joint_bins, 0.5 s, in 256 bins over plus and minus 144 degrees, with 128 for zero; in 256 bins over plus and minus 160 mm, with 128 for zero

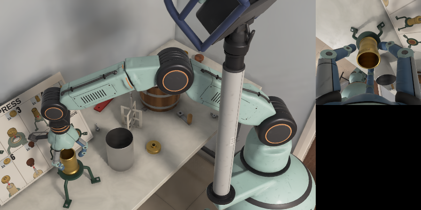R joints -69 49 61 -8 68 118, 228 600 177, 0 0 -100, 68 -73 0, 65, tips 0 -41 146, 37 13 145, -30 27 146. Torso joints 279. Base. Camera -568 685 1205, 62 -32 -72, -44 -90 2

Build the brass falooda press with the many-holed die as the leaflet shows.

128 126 125 128 132 128 116 128 130 129 125 130 128 127 126 128 128 128 128 128
